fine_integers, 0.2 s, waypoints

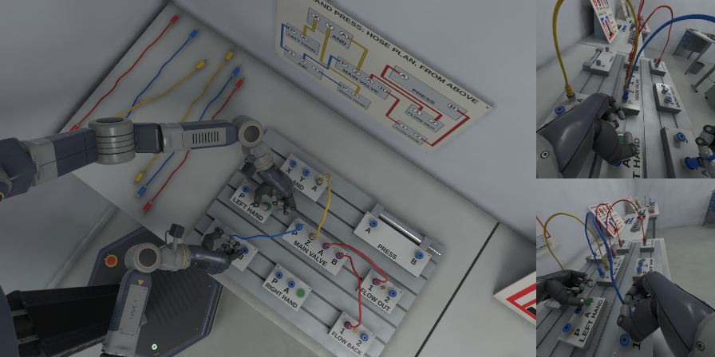R 392 -40 72, 69 26 -68, 36 -93 0, 0, tips 19 37 106, 20 50 106, 7 44 64, -10 43 57, -22 42 51. L 509 -29 50, -54 -46 -71, -72 68 11, 13, tips 17 -27 106, 17 -67 108, 6 -43 74, -10 -41 66, -21 -39 59. Base. Camera 423 -157 1237, 10 17 -98, 87 -50 0
39185,-4050,7187,-27058,-5049,-11861,0,1876,3709,10568,1959,4987,10603,655,4438,6395,-1018,4251,5694,-2162,4162,5147,50879,-2852,5026,9874,-21604,2668,1304,1737,-2700,10639,1729,-6685,10773,641,-4323,7423,-957,-4061,6596,-2126,-3869,5920,0,0,0

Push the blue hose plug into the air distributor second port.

38945,-4309,5745,-27145,-5027,-11687,0,1848,4410,10318,2059,4387,10403,655,4538,6297,-1020,4253,5601,-2116,4159,5131,50942,-2858,4992,9876,-21595,2668,1338,1738,-2702,10639,1763,-6702,10782,640,-4329,7439,-960,-4069,6567,-2103,-3869,5921,-4,5,0
